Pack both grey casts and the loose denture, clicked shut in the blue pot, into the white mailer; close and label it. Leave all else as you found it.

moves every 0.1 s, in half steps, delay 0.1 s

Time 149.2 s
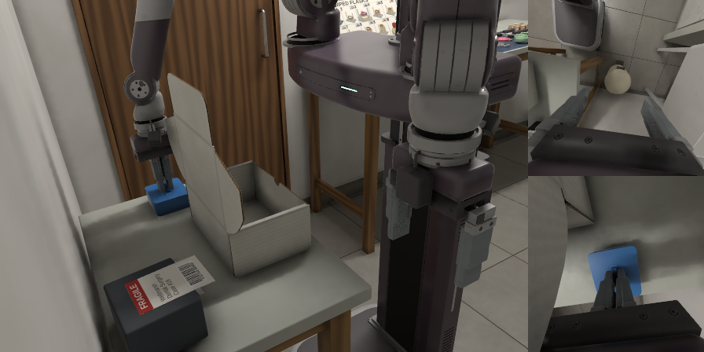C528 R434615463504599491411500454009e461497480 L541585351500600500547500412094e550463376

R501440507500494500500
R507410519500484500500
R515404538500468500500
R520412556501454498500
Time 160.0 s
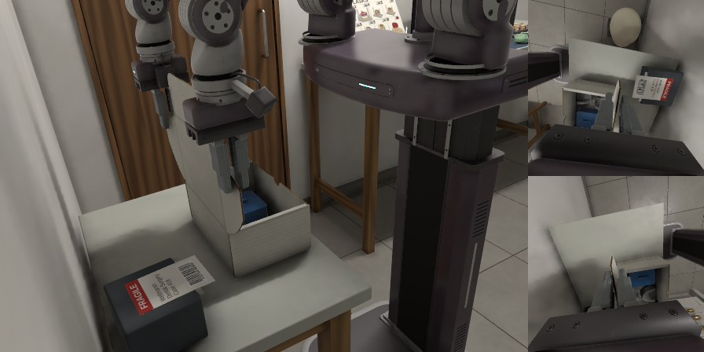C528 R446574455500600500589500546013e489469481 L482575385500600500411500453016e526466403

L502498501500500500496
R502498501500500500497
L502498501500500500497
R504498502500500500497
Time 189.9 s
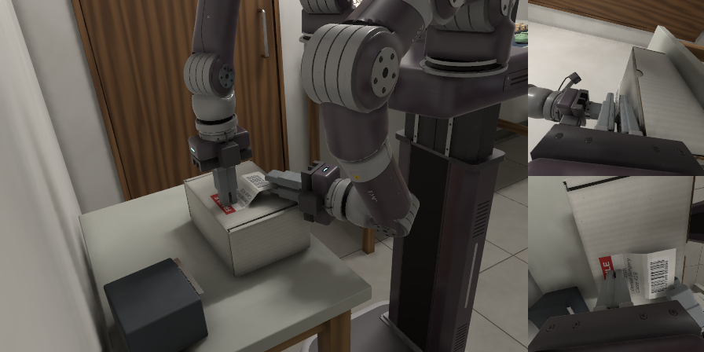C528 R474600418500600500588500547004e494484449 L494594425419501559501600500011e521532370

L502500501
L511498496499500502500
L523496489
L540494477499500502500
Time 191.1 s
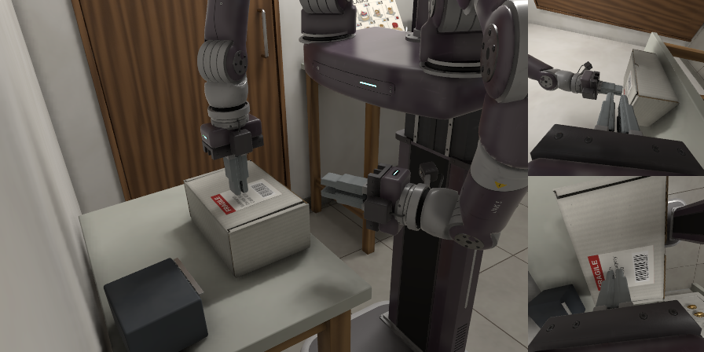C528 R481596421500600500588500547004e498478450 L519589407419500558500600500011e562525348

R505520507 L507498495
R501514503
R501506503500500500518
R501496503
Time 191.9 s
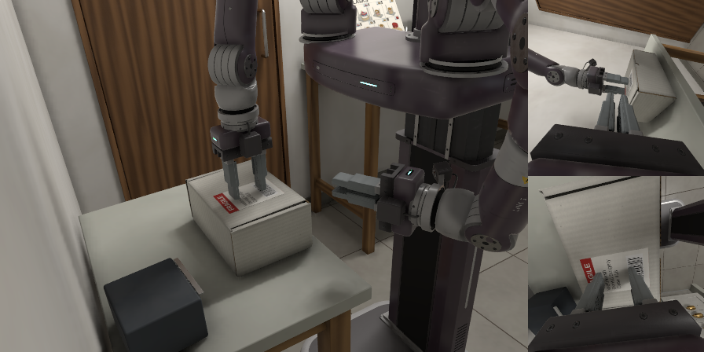C528 R484598423500600500588500547044e499479450 L522588405419500559500600500011e567524347

R499512502
R499512502
R501506503500500500518
R501496503
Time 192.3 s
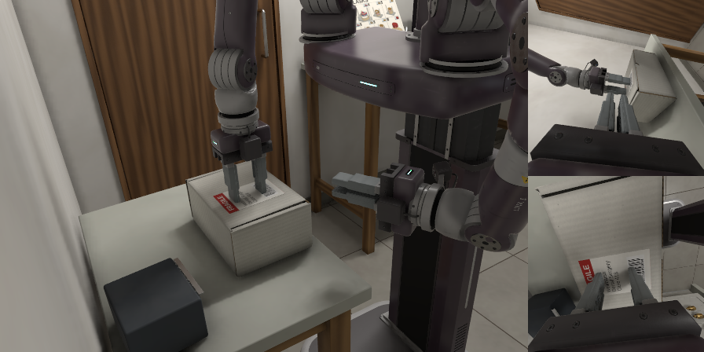C528 R483600423500600500588500547044e498480449 L522588405419500559500600500011e567524347

R502486505500500500526
R501484503
R501494503
R501506503
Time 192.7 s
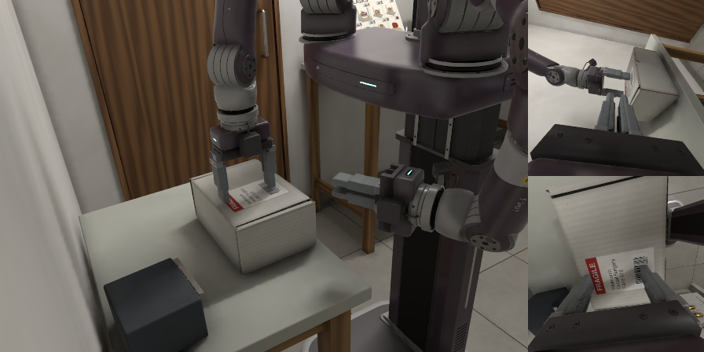C528 R483598423500600500588500547084e499479450 L521588405419500559500600500011e567524347

R501514503
R499512502
hold
hold
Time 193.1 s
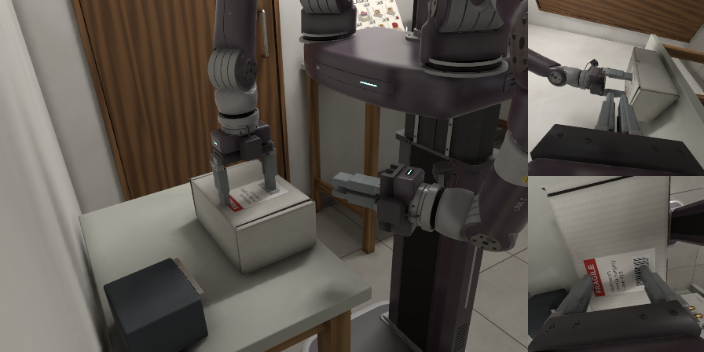C528 R484600423501600500588499547084e498480449 L522588405419500559500600500011e567524347

hold
R498484504
R498464504
R497440510
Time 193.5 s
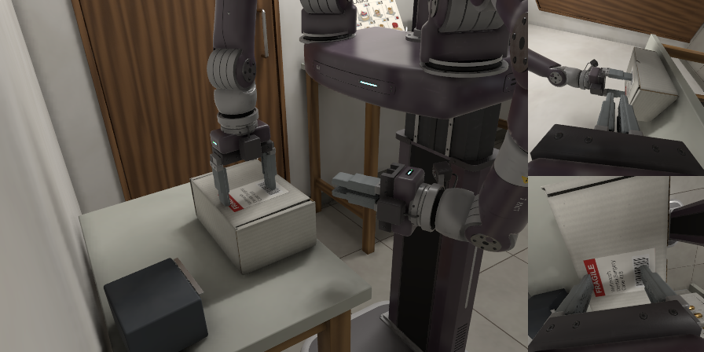C528 R483599423501600500588499547084e498480449 L521588405419500559500600500011e567524347

R496426518499500502505
R488420534
R482420551500500500503
R478422560
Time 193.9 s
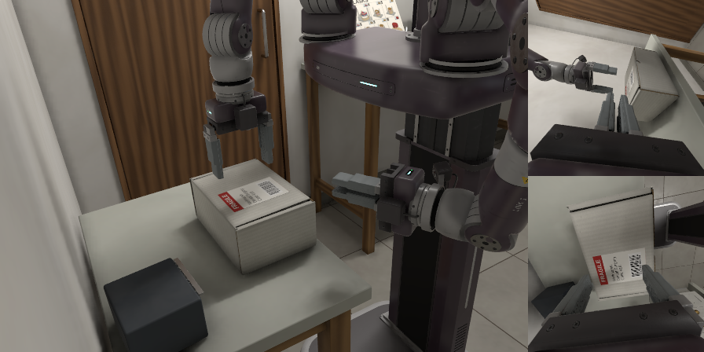C528 R482585426500600500588501547089e501468457 L522588405419500559500600500011e567524347

R479426559
R482442547
R488460534
R493480519
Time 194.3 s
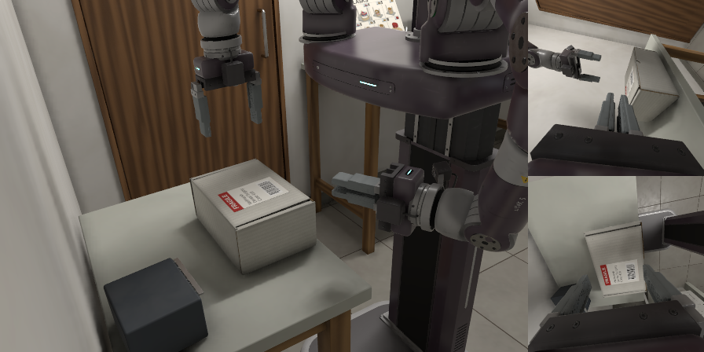C528 R478570438500600499588501547092e503457470 L521588405419500559500600500011e567524347

hold
hold
hold
hold
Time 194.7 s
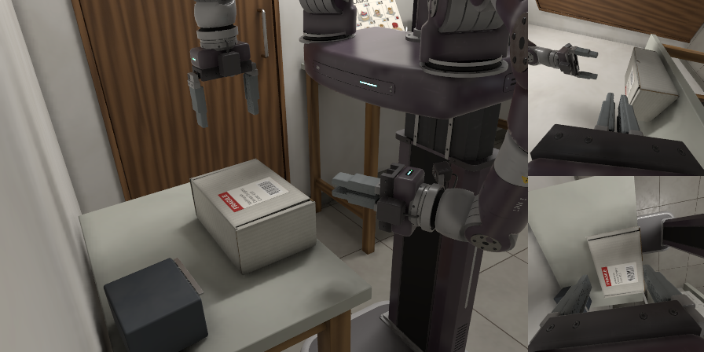C528 R477568440500600500588500547092e504456473 L521588405419500559500600500011e567524347

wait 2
R500500504
hold
R500498504
hold
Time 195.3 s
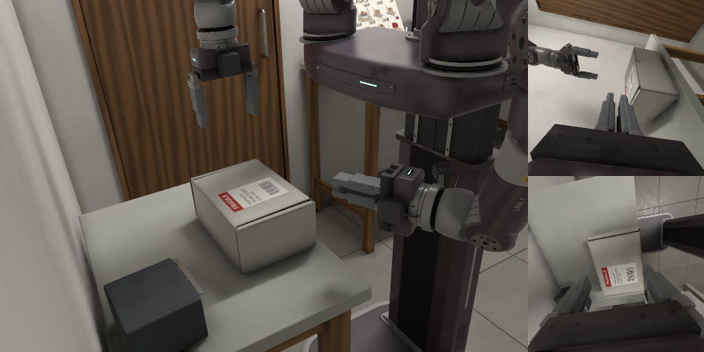C528 R477568440500600500588500547092e504456473 L522588405419500559500600500011e567524347

hold
hold
hold
hold
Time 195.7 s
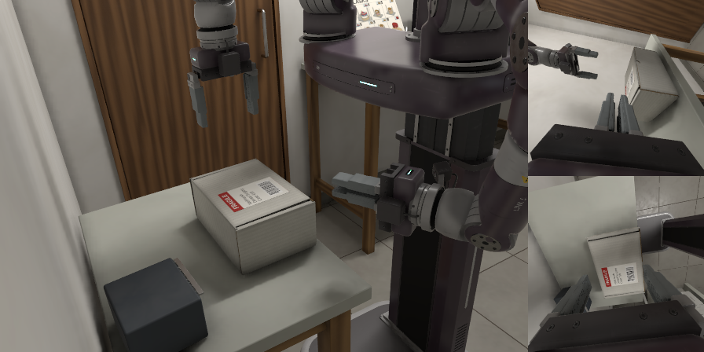C528 R477568440500600500588500547092e504456473 L522588405419500559500600500011e567524347

hold
hold
hold
hold
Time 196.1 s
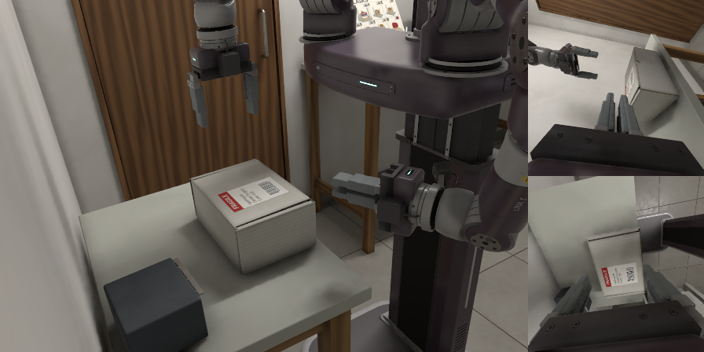C528 R477568440500600500588500547092e504456473 L522588405419500559500600500011e567524347

done
